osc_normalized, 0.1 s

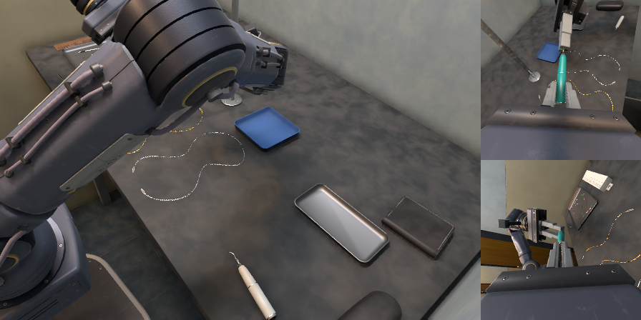R 492 -37 202, -17 95 -25, 46 -15 -87, 3. L 475 56 183, 34 -69 -63, -94 -24 -25, 17. Camera 104 -582 561, 53 47 -71, 70 -71 5

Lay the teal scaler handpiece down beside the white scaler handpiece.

[0.000, -0.003, -0.001, 0.061, -0.346, 0.100, 1.00, 0.000, 0.000, 0.000, 0.000, 0.000, 0.000, 1.00]
